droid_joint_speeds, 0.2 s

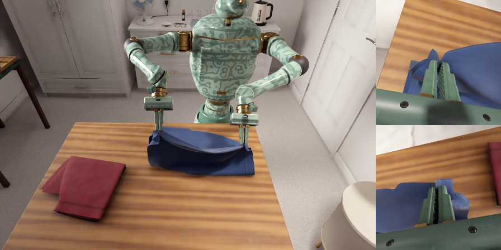R joints 116 50 -107 89 -129 55 -146, 707 -297 246, 74 6 -67, 7 -100 0, 4. L joints 106 16 -107 85 67 -73 108, 684 51 158, 74 -2 -68, 0 -100 3, 6. Torso joints 258. Base. Camera 1425 -153 866, -77 -3 -64, -4 100 0

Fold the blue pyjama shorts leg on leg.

[0.00, 0.00, 0.00, 0.00, 0.00, 0.00, 0.00, 0.96, 0.00, 0.00, 0.00, 0.00, 0.00, 0.00, 0.00, 0.94, 0.000, 0.000, 0.000, 0.00]
